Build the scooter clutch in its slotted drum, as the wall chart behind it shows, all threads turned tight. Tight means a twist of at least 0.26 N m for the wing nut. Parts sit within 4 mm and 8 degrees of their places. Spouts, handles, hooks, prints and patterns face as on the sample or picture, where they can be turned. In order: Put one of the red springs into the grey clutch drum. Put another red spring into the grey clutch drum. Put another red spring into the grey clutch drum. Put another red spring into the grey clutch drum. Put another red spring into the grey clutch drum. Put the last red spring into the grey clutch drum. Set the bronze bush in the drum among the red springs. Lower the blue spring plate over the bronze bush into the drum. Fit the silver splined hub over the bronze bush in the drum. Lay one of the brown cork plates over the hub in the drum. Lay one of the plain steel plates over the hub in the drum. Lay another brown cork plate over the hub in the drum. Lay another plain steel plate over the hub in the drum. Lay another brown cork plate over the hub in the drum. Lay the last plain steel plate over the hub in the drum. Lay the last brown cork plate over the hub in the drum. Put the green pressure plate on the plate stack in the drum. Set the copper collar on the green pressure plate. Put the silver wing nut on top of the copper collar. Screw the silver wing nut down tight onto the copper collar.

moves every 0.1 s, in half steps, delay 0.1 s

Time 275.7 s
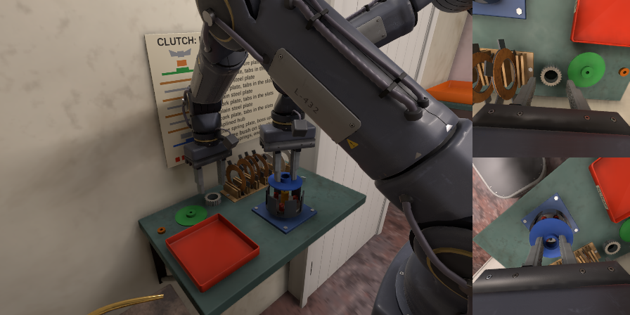C526 R522576379500600500401500485027e590478370 L476587393500600500421500438053e500487330

R504520501
R504506499
hold
R502498499
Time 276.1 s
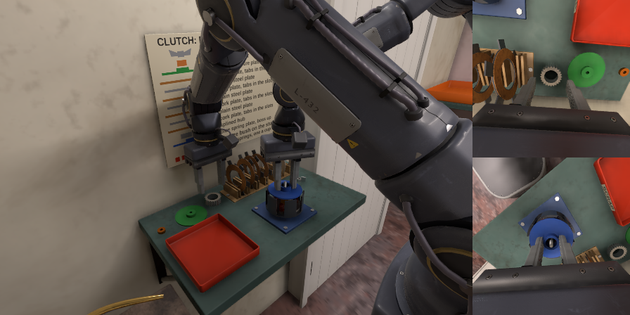C526 R522580379500600500401500485027e588480370 L477587393500600500421500438053e500486330

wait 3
R502500501
R502508501
R502512499
R504508499
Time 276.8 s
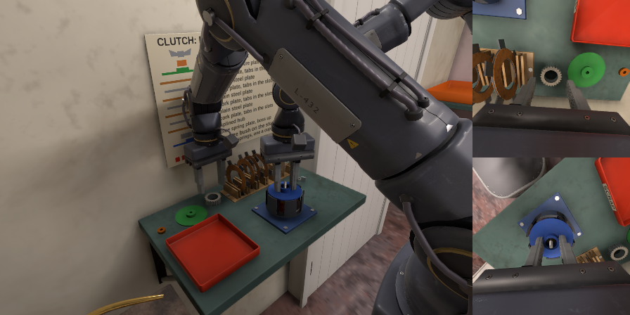C526 R522581379500600500401500485027e588481371 L477587393500600500421500438053e500486330

hold
hold
R504498499
R504492499
R504490499
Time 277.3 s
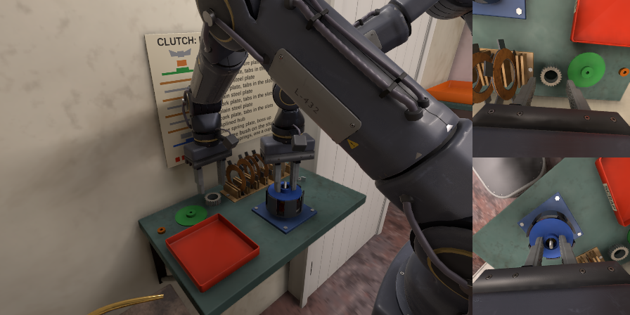C526 R522581379500600500401500485027e588481371 L476588393500600500421500438053e500487330

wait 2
R502496499
R502498499
R502504499
R502512499
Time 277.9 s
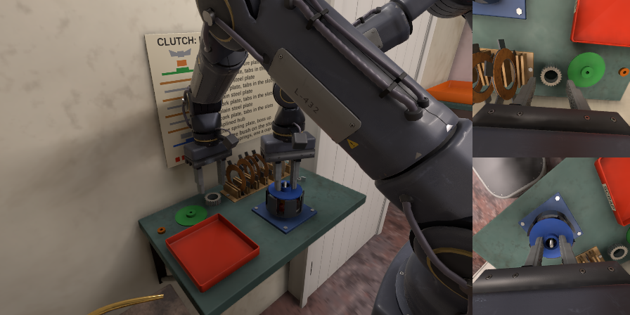C526 R522581379500600500401500485027e588480371 L477587393500600500421500438053e500486330

R502510499
hold
hold
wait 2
R502504499 L504512499500498500500
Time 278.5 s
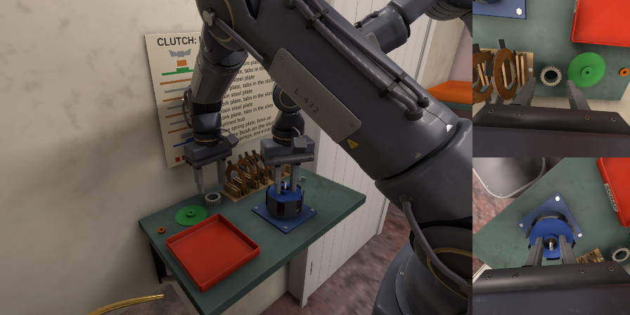C526 R522583379500600500401500485027e588481371 L477587393500600500421500438053e500486330

R502512499 L504526499
R502514499 L502534499
R501512498500500500510 L502532499
R501508498500500500508 L502526499
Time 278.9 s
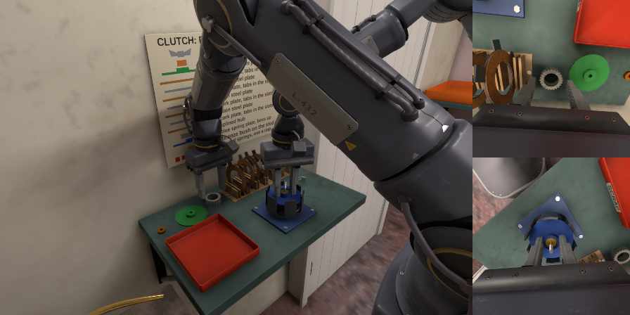C526 R522585379500600500401500485027e586482371 L477593393500600500422500438053e499489333

L504518499
L502508499
Le491508496
hold
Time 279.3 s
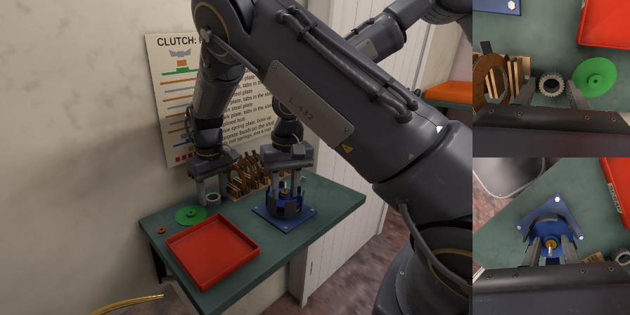C526 R522586379500600500401500485035e586483371 L477597393500600500422500438053e498491334

L502498499500500500460
L504498499500500500460
L504498499500500500460
hold
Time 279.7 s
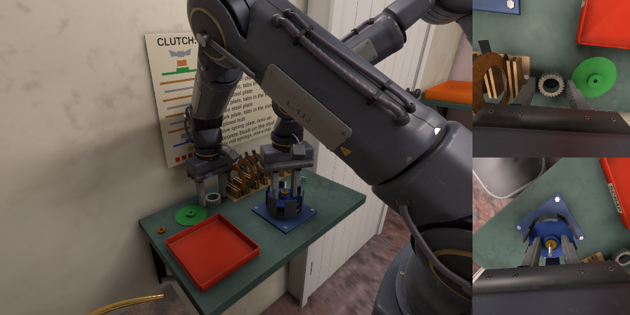C526 R522586379500600500401500485035e586483371 L477597393500600500422500438053e497491333

L502498499500500500460
L502498499500500500490
L502498499500500500490
L502498499500500500490
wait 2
R502496499
R502486499
